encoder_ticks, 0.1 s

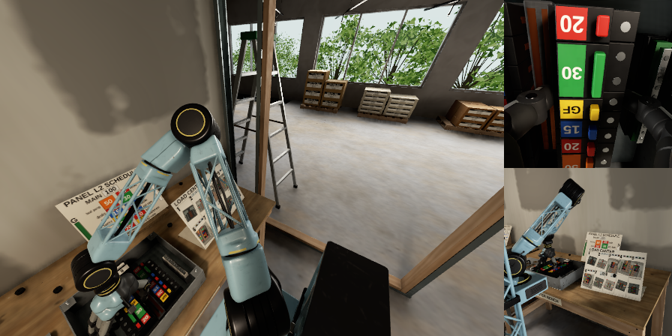R joints 37 45 73 136 -63 45 -9, 463 184 85, 0 6 -100, -1 100 6, 69, tips 0 -47 175, 30 95 176, 0 45 177, -30 95 176. Torso joints 525. Base. Camera -12 129 834, 44 -70 -56, -84 -54 0
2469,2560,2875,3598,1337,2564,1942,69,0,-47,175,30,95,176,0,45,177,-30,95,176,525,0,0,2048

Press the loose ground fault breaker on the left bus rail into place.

2472,2559,2879,3597,1339,2565,1940,54,0,-34,172,30,102,172,0,27,171,-30,102,173,525,0,0,2048
